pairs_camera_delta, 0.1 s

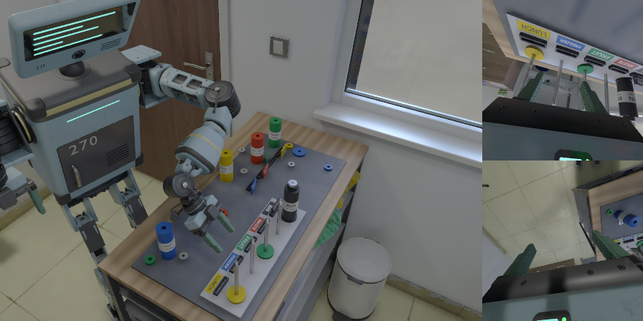R -505 144 870, 7 80 59, 59 -51 63, 110. L -49 227 1127, 59 76 28, 40 -58 71, 71. Base. Camera 1025, 0 -77 -64

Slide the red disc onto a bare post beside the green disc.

R: position x=+0 y=+0 z=+0 | L: position x=-13 y=-33 z=+41 rotation rx=+0.5 ry=-3.3 rz=-2.4 | base forward=+0 left=+0 turn_left=+0.0
